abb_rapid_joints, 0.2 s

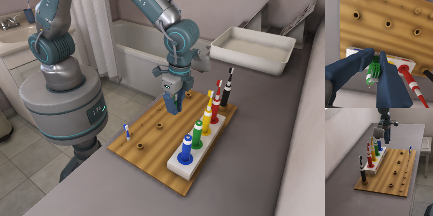R joints 11 29 100 0 52 10, 569 -100 175, -1 1 -100, 35 94 0, 12. Torso joints 189. Camera 666 -603 616, -21 73 -65, 96 28 0
MoveAbsJ [10.7,29.1,99.8,0.5,51.7,9.8], vmax, fine, tool0;
g_MoveTo 12.2;
Set_torso [188.8];

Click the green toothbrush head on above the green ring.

MoveAbsJ [11.1,33.2,88.6,0.5,58.7,10.0], vmax, fine, tool0;
g_MoveTo 0.0;
